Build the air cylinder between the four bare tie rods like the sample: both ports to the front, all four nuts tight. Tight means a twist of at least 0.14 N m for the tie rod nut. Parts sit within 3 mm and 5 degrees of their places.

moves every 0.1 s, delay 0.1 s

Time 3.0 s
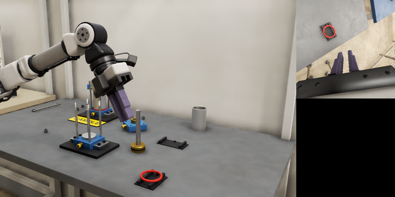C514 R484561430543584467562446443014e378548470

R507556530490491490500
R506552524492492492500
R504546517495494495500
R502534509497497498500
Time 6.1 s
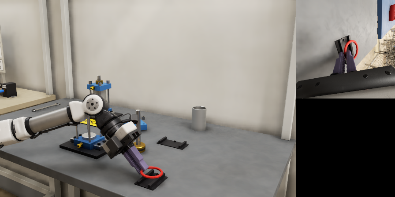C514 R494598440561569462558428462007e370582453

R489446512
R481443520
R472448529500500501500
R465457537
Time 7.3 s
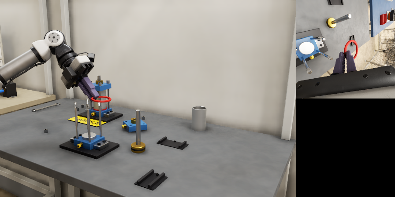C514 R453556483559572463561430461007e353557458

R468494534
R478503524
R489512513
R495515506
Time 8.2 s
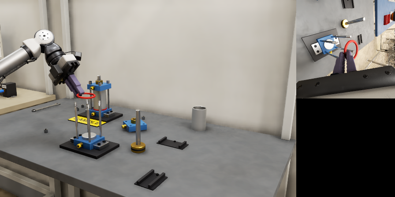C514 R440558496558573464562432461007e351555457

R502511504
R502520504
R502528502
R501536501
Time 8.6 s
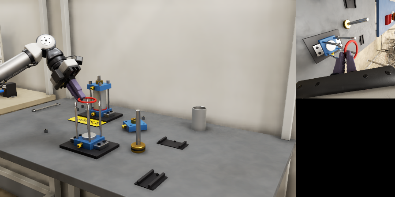C514 R441564497558573464562432461007e351557457

R500542500
R500545500
R501544500
R501536500
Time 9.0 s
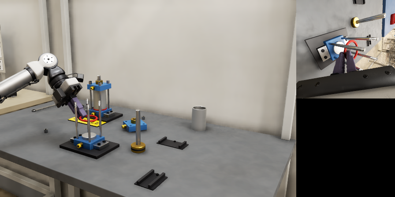C514 R441581497558573464562432461007e352566454

R500527500
R499518500
R499512500
R500508500
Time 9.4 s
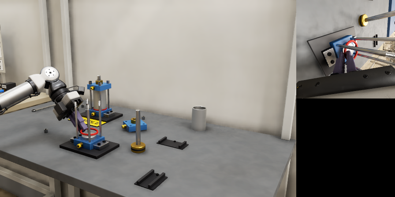C514 R441591498558573464562432461007e352571451

R500506500
hold
R499501501500499500514
R499500501500500500505
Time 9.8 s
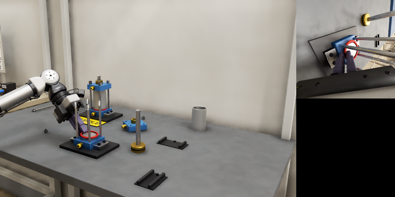C514 R441593498558573464562432461007e352573450

hold
hold
R497504502
hold
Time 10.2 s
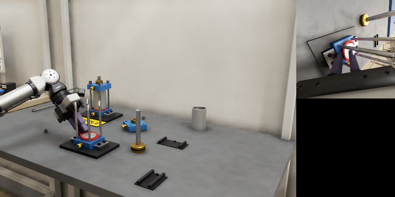C514 R441593498558573464562432461012e352572450

hold
R496501502
R494500504
R492499505
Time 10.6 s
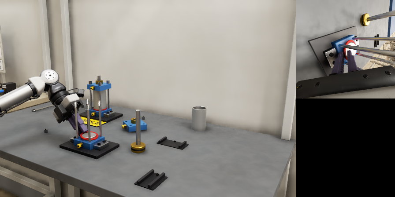C514 R441593498558573464561432461011e352573450

R492497505
R490492506
R488488508
R488488507
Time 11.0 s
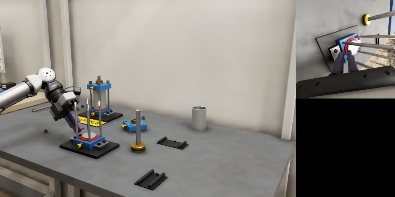C514 R437591500558573464562432461012e351571450

R491491505
R495495503
hold
hold
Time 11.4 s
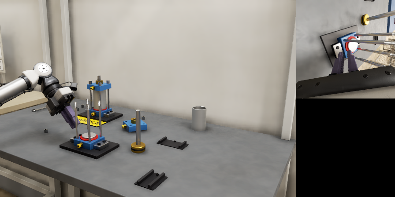C514 R434588502558573464562432461012e350568451

hold
R500494500502500503540
R499487501504500506540
R498473502507500512540
R496461502510500517540
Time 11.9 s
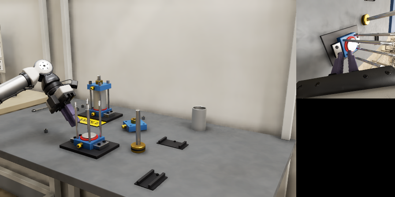C514 R434585502555576466564436459020e350566452

R495448503514500523540
R493442504516500526536e503427519
R494439504516500526500
R494442504515500524500e508402505
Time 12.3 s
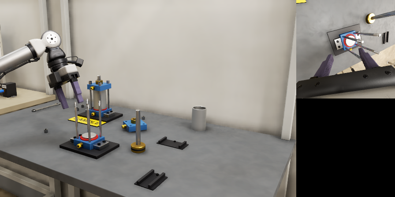C514 R432566504530594481579465450078e350544459

R496454503512500519500e507410496
R495467502509499514500e507433492
R498486501505500507500e506470496
R499499501502500503500
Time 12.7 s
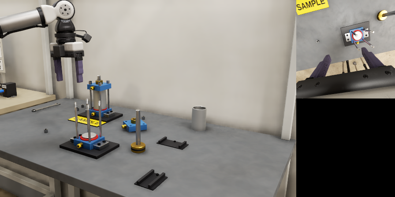C514 R430547505502600499585497447085e353511460

R499510501
R500512500
R500509500
hold
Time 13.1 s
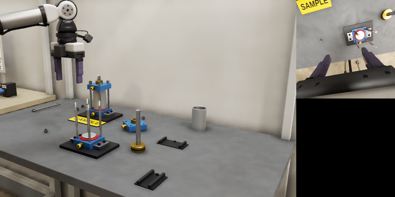C514 R429549505500600501585501447085e353509459

hold
hold
B501499502
B506494507
B513488516
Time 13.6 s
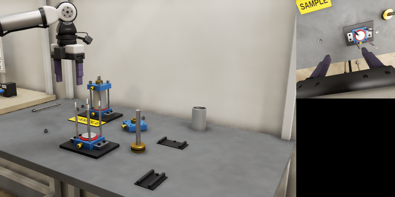C514 R429550505500600501585500447085e353510459

B521481525
B528475533
B534470540
B538466546
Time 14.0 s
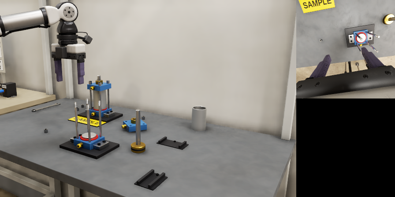C514 R429550508500600501589500454085e356510457

B542463551
B546460554
B548459556
B549458557
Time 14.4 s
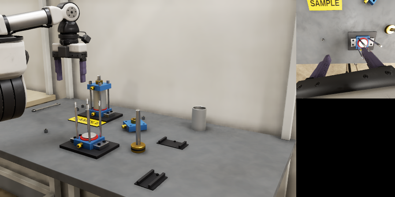C514 R429550514500600501594500467085e363510453

B548459557
B546461555
B543463551
B539466546
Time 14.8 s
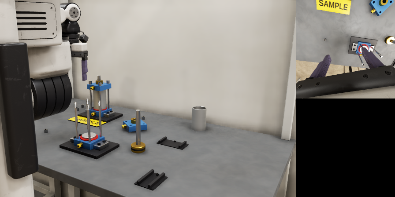C514 R428550521500600501598500482085e373510450

R500500500 B533470540
B527476533
B521481526
B514487517
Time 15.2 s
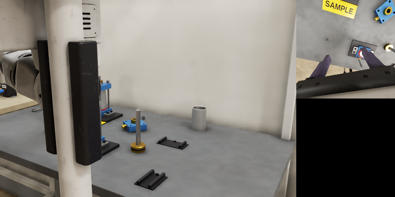C514 R426550525500600500600500493085e380510449

B506494508
hold
hold
hold
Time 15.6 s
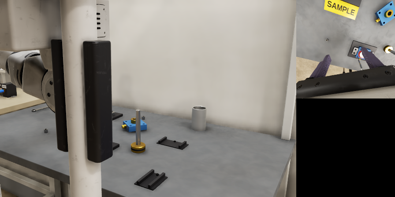C514 R426550526500600501600500495085e381510449

hold
hold
hold
R507501501500498500500
R516503502500496500500
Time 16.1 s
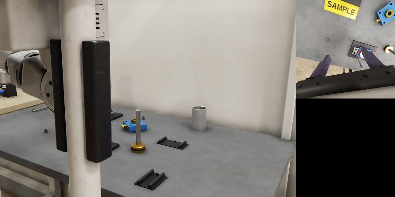C514 R426550526500600501600500495085e381510449

R531506504500492500500
R544508505500489500500
R557510507500485500500
R564511508500483500500
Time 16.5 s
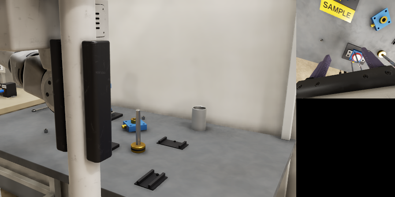C514 R437552527500600500600500506085e385510455

R568511508500483500500
R568511508500483500500
R568512508500482500500
R568512508500482500500
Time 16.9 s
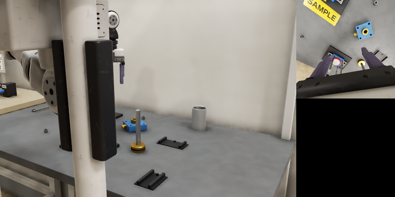C514 R463556531499600500596501529085e398508469

R568512507500482500500
R568512508501482499500
R568512508501482499500
R568512508501483500500
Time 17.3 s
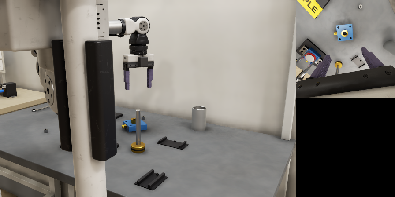C514 R491561534499600500585501552085e417508482

R568512508500483500500
R568512508500482500500
R567512508501481500500
R566511508501481500500
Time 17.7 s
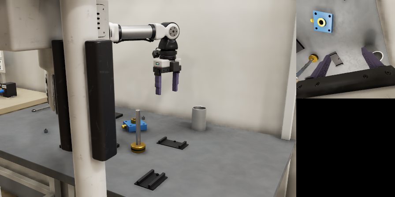C514 R519566537500600499570501572085e441510490

R558510507501486499500
R548509506501492499500
R532512505
R520517503501499500500
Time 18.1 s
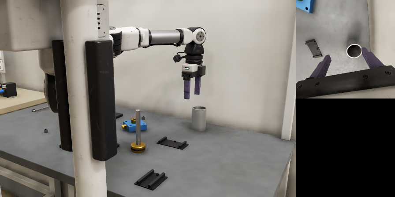C514 R543570539500600500554500584085e465514492

R509520502
R503518501
R499510501
hold
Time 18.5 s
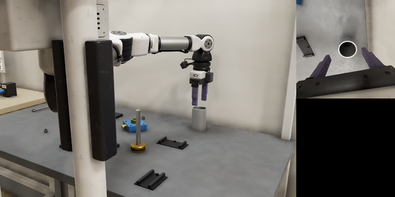C514 R548577540500600500553500585085e472518492

R500500500
hold
hold
R501506502
R502512504
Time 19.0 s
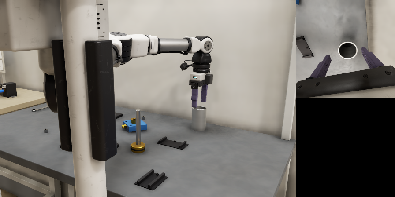C514 R548578540500600501553499585085e471519492

R502522504
R501526503
R500524502
R501516501
